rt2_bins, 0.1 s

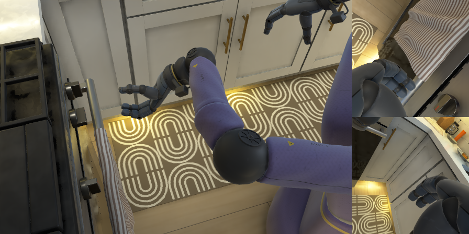R 461 -27 925, 0 0 -100, 100 0 0, 83, tips 17 -11 104, 26 92 107, 7 92 107. L 744 302 850, 83 55 4, -2 -5 100, 55, tips 16 -5 106, 26 -75 106, 7 -75 106. Camera 397 704 1500, 27 -52 -81, -88 -47 0

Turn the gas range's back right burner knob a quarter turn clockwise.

1 128 128 128 128 128 128 0 128 128 128 128 128 128 128 128 128 128 128 128 128 128 128 88 128 128 128 128 128 128 128 128 128
